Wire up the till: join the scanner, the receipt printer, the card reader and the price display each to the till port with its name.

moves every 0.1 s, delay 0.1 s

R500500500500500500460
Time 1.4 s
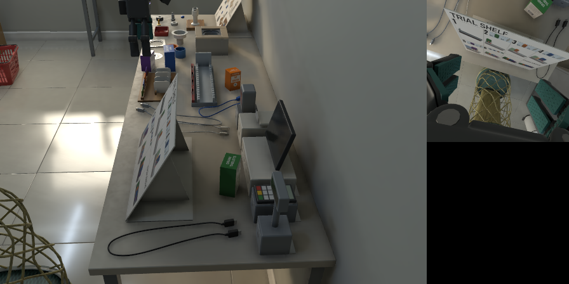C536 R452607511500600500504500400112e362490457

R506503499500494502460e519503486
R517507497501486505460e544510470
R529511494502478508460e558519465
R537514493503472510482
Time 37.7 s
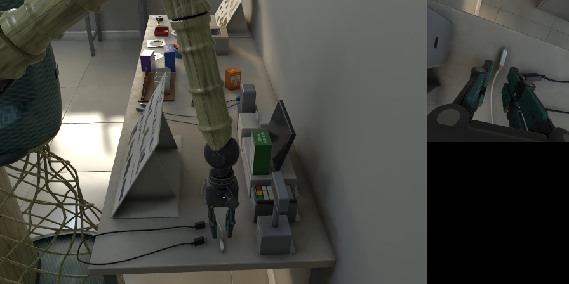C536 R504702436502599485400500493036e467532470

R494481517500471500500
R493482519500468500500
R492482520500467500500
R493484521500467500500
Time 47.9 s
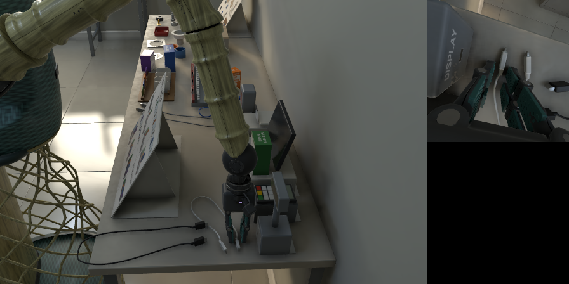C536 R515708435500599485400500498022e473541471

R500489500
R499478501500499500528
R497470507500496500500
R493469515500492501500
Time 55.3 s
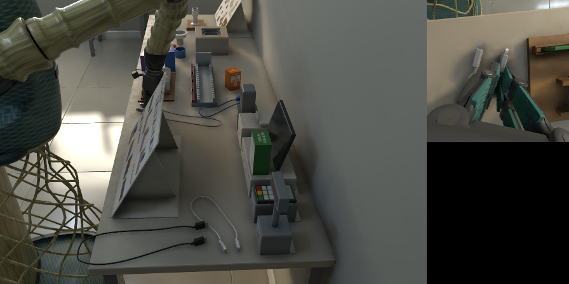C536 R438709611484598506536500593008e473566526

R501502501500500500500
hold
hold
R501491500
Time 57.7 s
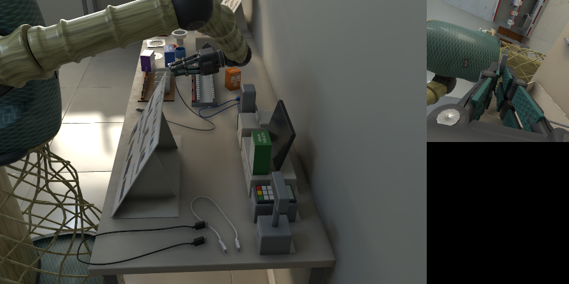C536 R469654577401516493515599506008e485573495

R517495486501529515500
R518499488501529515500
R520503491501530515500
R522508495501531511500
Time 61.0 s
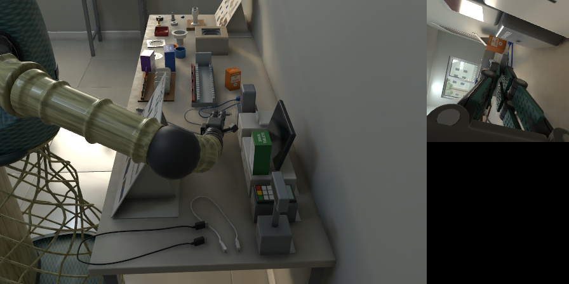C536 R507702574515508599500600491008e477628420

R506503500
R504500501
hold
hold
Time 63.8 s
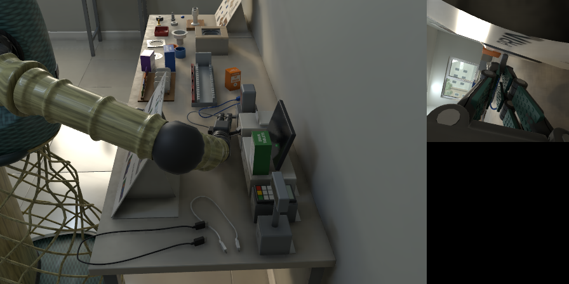C536 R513705575515508599500600492008e479628424

R499500499500500500511
R499499497
R498497488
R496494480
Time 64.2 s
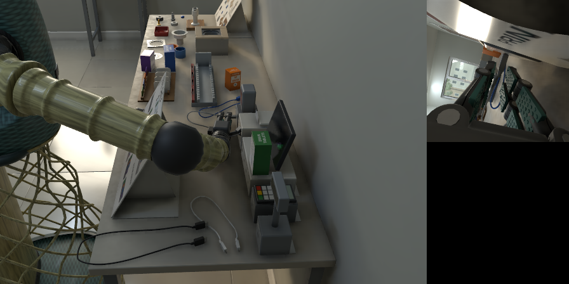C536 R512704574515508599500600492019e479628424

R492480481
R489466490499499499531e494477480
R489461506492497494500e500466492
R491462521485495488500
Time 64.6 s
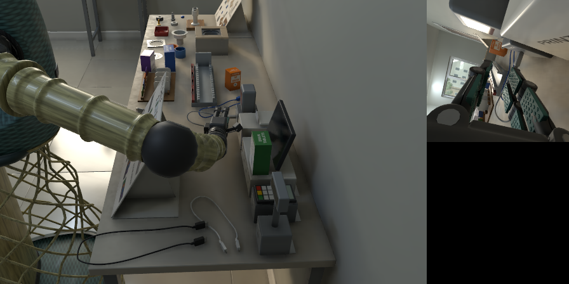C536 R509694567515510598502599489043e475622415

R494464532481493483500
R496467536478492481500
R497469537477491480500
R498471537477491481500
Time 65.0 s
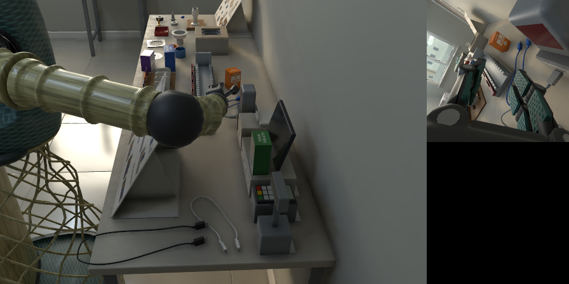C536 R507679581510536593529588462050e479607420

R502479537477491482500e513436557
R509490536475492483500e510436567
R519509532473494486500e509464568
R527525528471496489500e508484570
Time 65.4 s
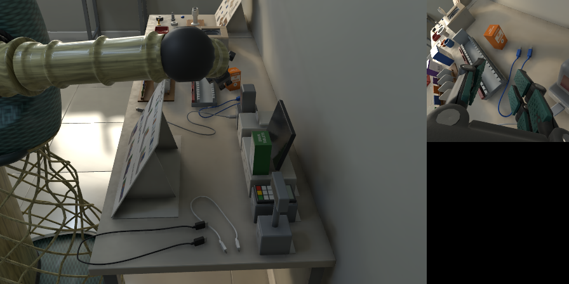C536 R509672594511561578553563443050e485583443

R532535526470497492500e506494578
R533536528469497495500
R530536528469498498500
R528533525471500500500
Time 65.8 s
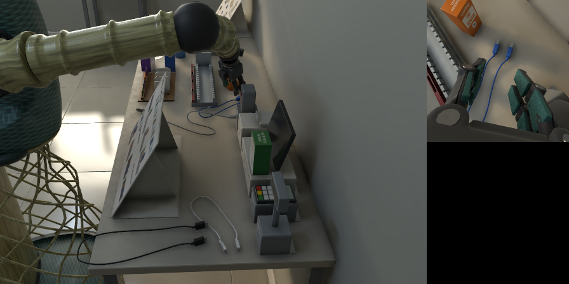C536 R522685606515588546563527427050e488580475

R523525519478501500500
R516518513484501500500
R508510506491501500500
hold
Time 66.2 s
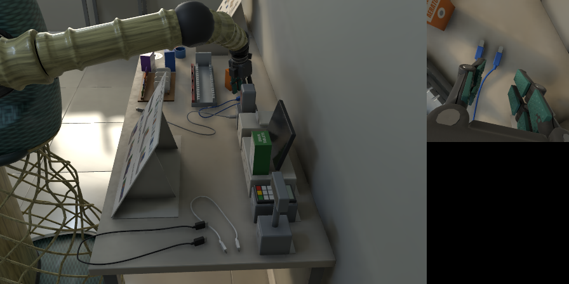C536 R533696615513599511564501423050e486588505

R501501499
hold
hold
hold
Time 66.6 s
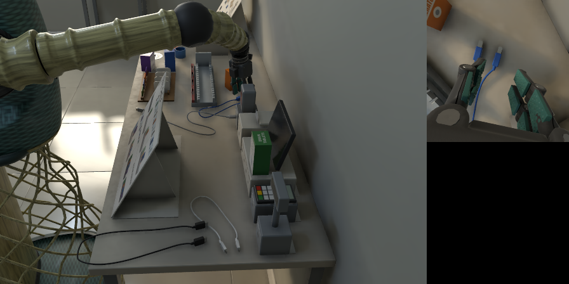C536 R533697615513599511564500423050e485589507

R500500499
R500500498
hold
R500500500
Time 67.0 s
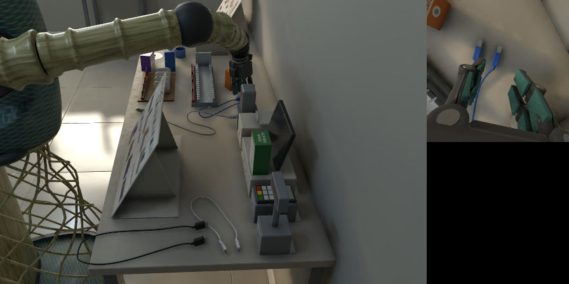C536 R533697615513599511563500423050e485589507

hold
hold
R499510503500502500485
R498521506501504500500
R497525507501505500500
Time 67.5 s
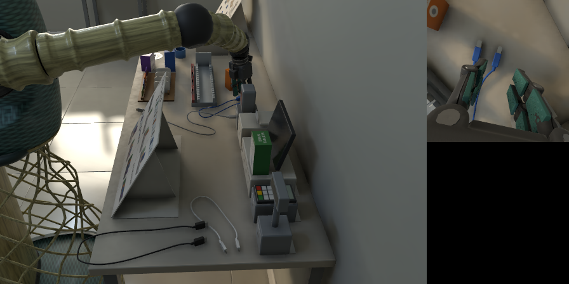C536 R533700615513599511562500421037e485590508

R498521506500504500500
R499516503
R499513501500501500500
R500508500
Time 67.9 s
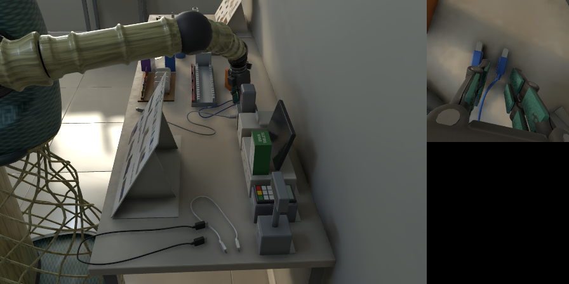C536 R532709617514599510558500419035e485596512

R499505501500500500473
hold
R499505500501500500500
hold
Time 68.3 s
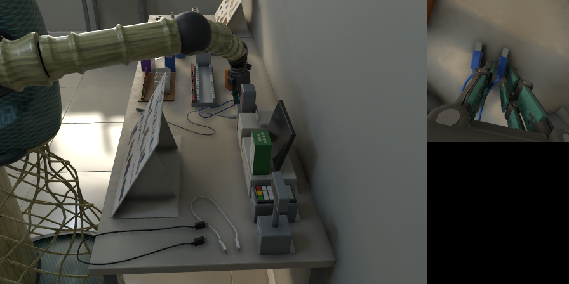C536 R532709617514599509558500418012e485597512

R500504500
hold
R500504501500500500495
R500504500
hold
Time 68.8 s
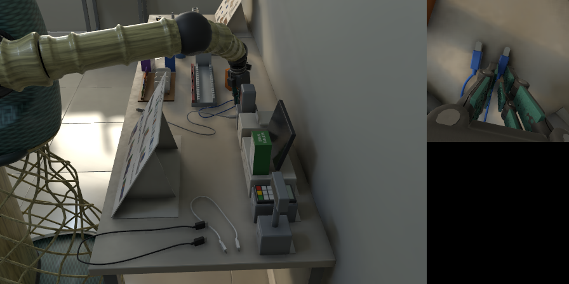C536 R532709617514599510558500418012e485597512

hold
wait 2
R500493500
R499480499e500484495
R492467495500503500500e499469492
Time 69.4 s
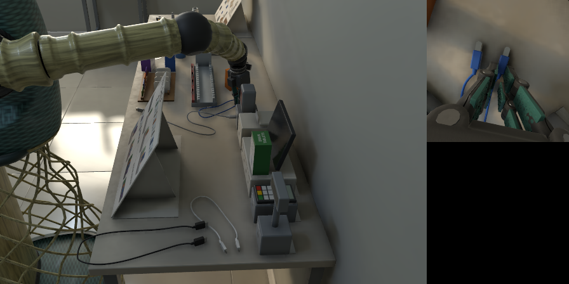C536 R532708617514599510558500418012e485596512

R483460489500506500500
R474456483500510500500
R467456477500513501500
R464459469501514502500
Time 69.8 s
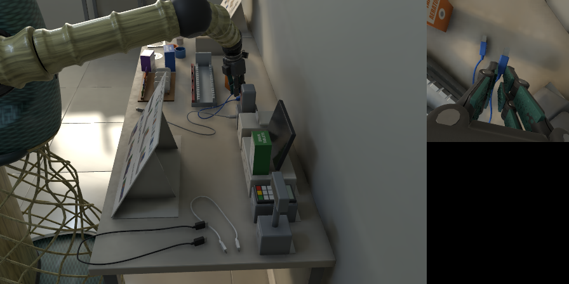C536 R526692613516598509550500413012e484580505

R464463462504514503500
R467471454509514505500e496463441
R472479448513512507500e498475428
R479487446514510508500e498488422
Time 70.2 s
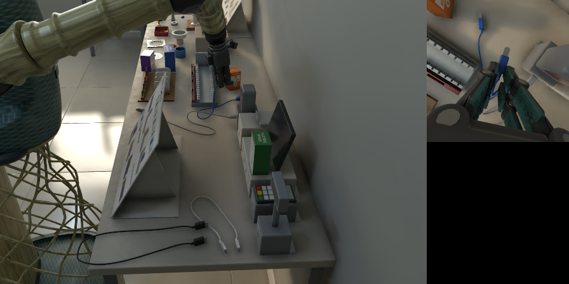C536 R510676597516598513530508405012e481559487

R485492449515509507500e496495423
R491497460521507506500e495505425
R495497470527505504500e494517422
R498499471531504503500e493532418
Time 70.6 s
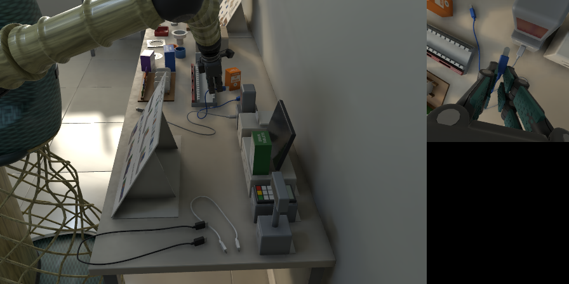C536 R503672576511592536516535407012e479556454

R500499469532504503500
R500499469533504504500
R500500471533504503500e483551430
R502501473533504503500e483544446
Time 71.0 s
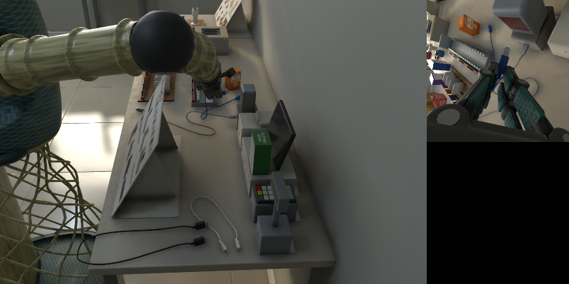C536 R502672564511567573508573432012e474572420

R502502475533504503500e486542461
R503504478533505503500e489546469
R504506480531504502500e492550477
R506518479521502501500e497537490
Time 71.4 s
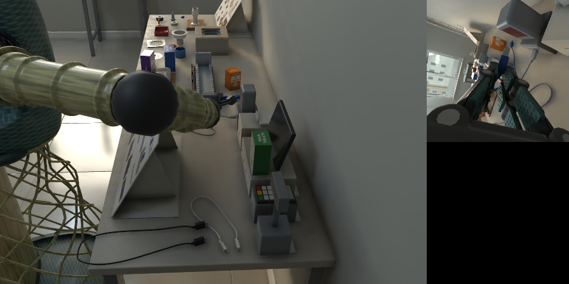C536 R503672553516526595501596473012e467591401

R508530480509499501500
R508531489502498500500
R506526498500498500500
R503516501499499500500
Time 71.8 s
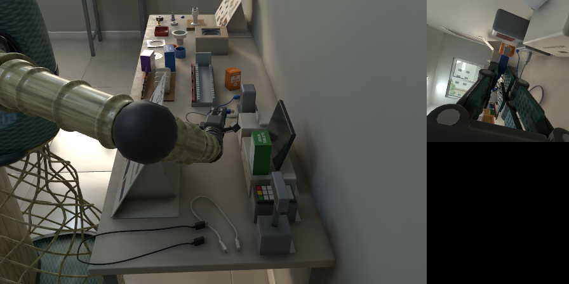C536 R506682545516507598500600492012e467601400

hold
hold
R499499501
hold
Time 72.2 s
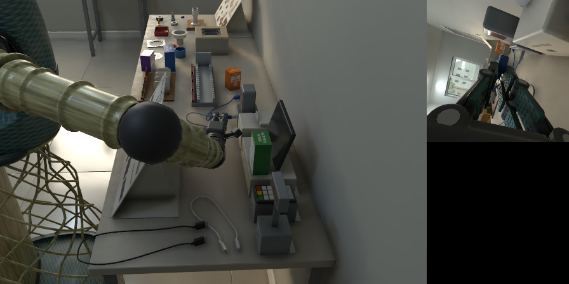C536 R507687545515508599500600492012e469603402

hold
hold
R500499501
hold
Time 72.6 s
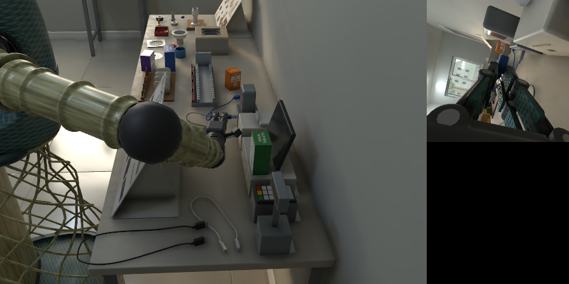C536 R507687545515508599500600492012e469603402

hold
R500500500
hold
R500505500
R500515500
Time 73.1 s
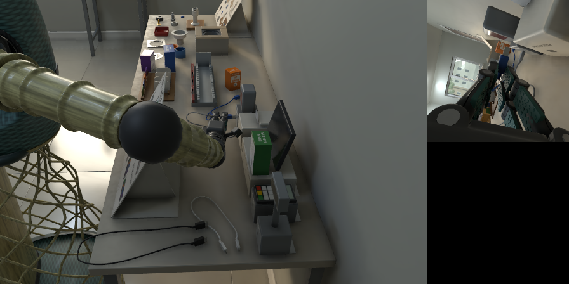C536 R507687545515508599500600492012e469603402

R500525500
R500534500
R501533500
R503526500
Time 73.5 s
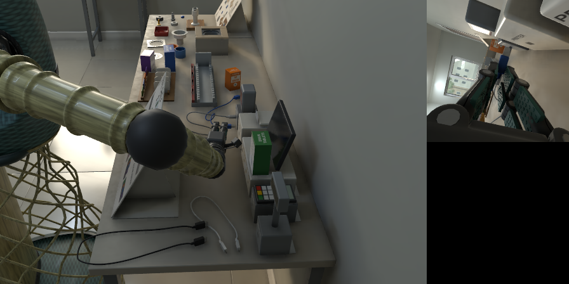C536 R507697545514508599500600492012e471609405

R504516500
R506507500
R506502500
R504500501
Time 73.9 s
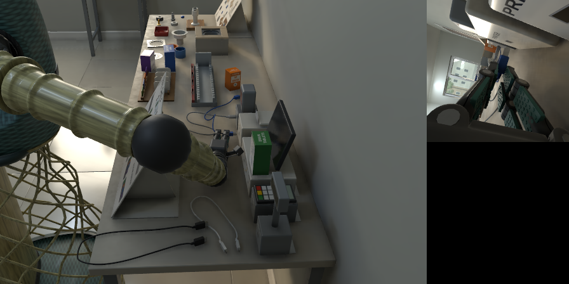C536 R509705545515508599500600492012e473614408

hold
hold
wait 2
R502499501
R505499501
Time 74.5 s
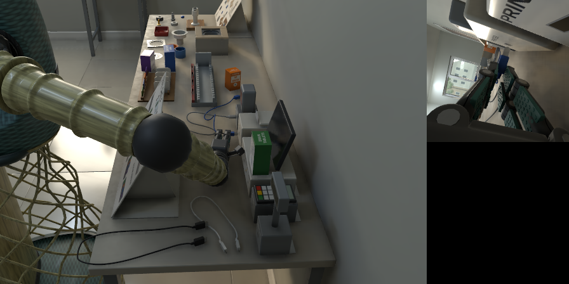C536 R510705545515508599500600492012e473614409

R506499501
R505500501
R504500501
hold
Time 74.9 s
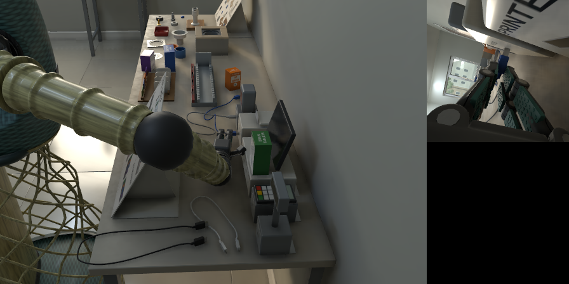C536 R512705546514508599500600492012e474613410

hold
R507499501
R511499501
R514499502e504496507
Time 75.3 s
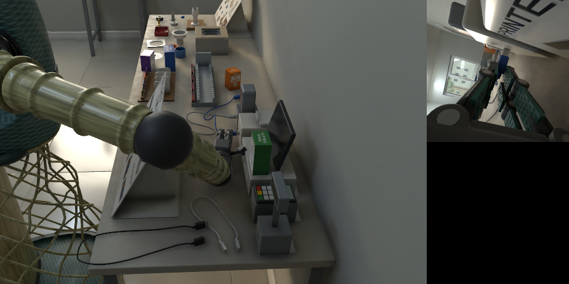C536 R512705545514508599500600492012e474613410

R515500501
R513500501
hold
R508499501
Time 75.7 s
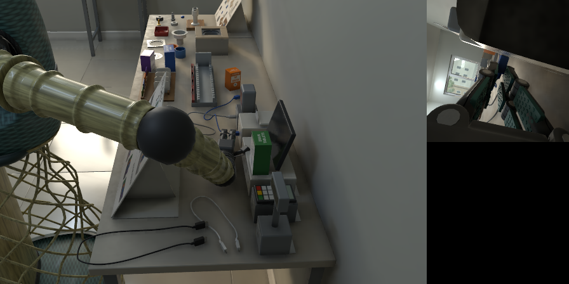C536 R514705545513508599500600492012e475612413

hold
hold
R503500500
R498500500
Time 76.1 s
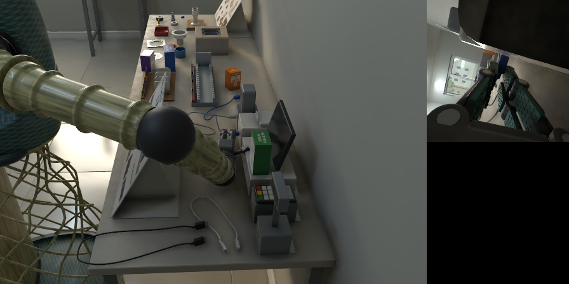C536 R514705546513508599500600492012e475612413

R497500500
hold
hold
R499500499499500500514
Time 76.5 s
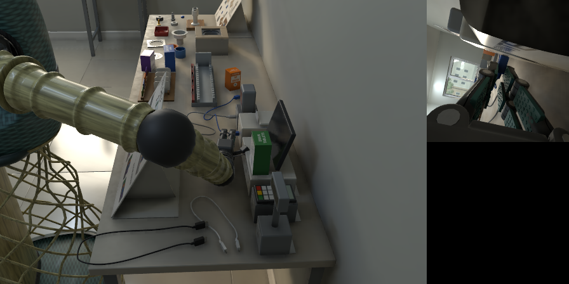C536 R514705546515508599500600492012e475613412

R499500497500500500511
R498498487500500500500
R496493478
R491478482
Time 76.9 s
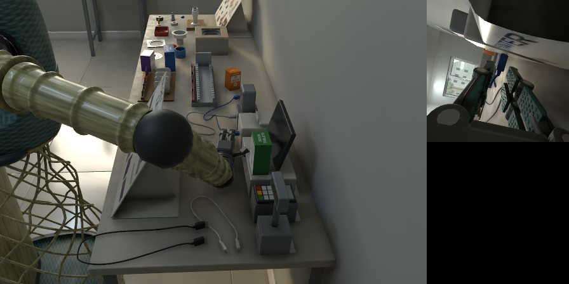C536 R514704543515508599500600492023e473612410

R488465495498499499527
R488462518491497494500
R489465538482496489500
R491470552477494485500e512458526
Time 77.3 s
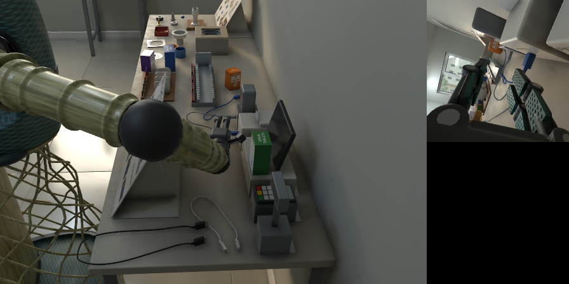C536 R509690544513517598506598482051e469602403

R492473557475493483500e516462536
R492475558475492483500e517471541
R492476557475491484500e517477545
R494476557475491483500
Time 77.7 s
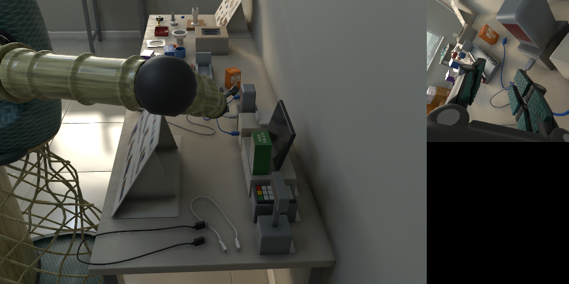C536 R506679568511549587532581450050e476587417

R496478559474490483500e518482563
R506483561473492486500e518490571
R513490561472494489500e518505578
R522498557471496491500e516521582
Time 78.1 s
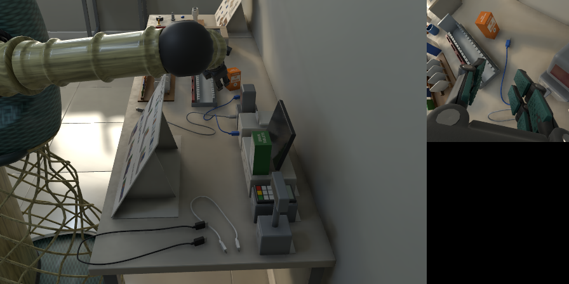C536 R507670594514577562555546431050e484580443

R528503552472499493500e511528584
R526506546475501497500e505532580
R523508540479503501500e498523576
R521512535481504503500e491512575
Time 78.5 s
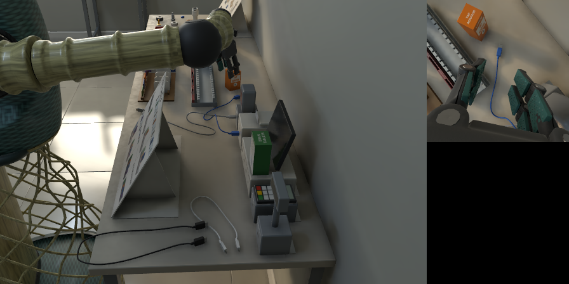C536 R518671616517595528560513421050e490591479

R516523527486503502500e490513562
R511535518492502500500e492518541
R508542507497502499500e496522521
R504544500499501499500
